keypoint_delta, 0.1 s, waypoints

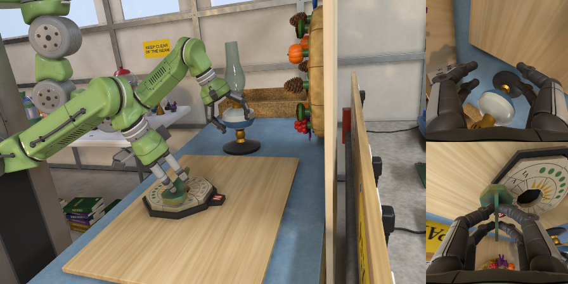R -128 343 711, 39 91 16, -37 0 93, 0, tips 18 -8 146, 18 8 146, -18 7 146, -18 -9 146. L 30 299 1010, 43 90 2, -90 42 5, 67, tips 18 42 147, 18 -42 146, -18 -42 146, -18 42 147. Base. Camera 446, -4 34 94, 99 12 0

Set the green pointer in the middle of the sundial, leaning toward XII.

R495500558500500458515499469t500517491i500476487m500478488r500523488 L500499500505499499497503499t500500500i500500500m500499500r500501500 B500500500
